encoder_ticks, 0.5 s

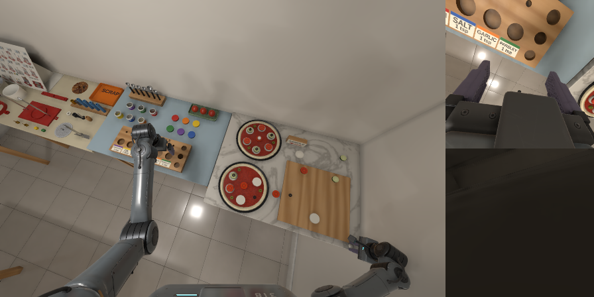R joints -13 6 74 74 -34 -69 71, 72 -636 857, -3 -7 -100, -93 37 0, 21. L joints 14 2 6 84 3 -98 -9, 510 303 1007, 0 0 -100, 0 -100 0, 94. Torso joints 754. Base. Head 0 68. Camera 217 0 1782, 37 0 -93, 0 -100 0
1898,2114,2890,2885,1662,1266,2852,21,2204,2069,2115,3008,2079,931,1947,94,754,0,0,2048,2048,2822

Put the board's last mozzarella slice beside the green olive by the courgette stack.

1888,2014,2860,3074,1542,1197,2856,21,2203,2069,2115,3008,2079,932,1947,94,754,0,0,2048,2048,2822
